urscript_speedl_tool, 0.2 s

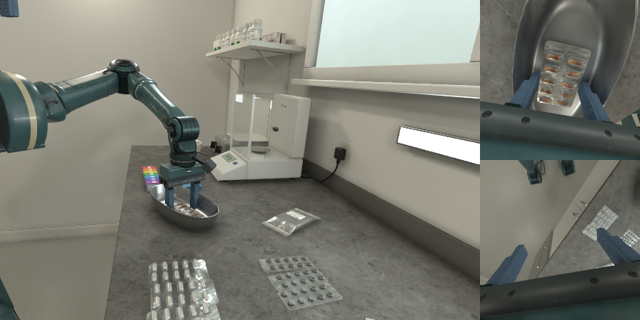R -297 -62 315, 0 100 0, 46 0 89, 110. L -127 332 714, 0 100 1, -72 1 -70, 61. Camera 350, 2 26 97, 100 -8 0

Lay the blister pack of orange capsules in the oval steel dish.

speedl(in_tool([0.000, 0.000, 0.000, 0.00, 0.00, 0.00]), a=5) # right
rq_move(0) # right
speedl(in_tool([0.000, 0.000, -0.046, 0.00, 0.00, 0.00]), a=5) # left
rq_move(114) # left
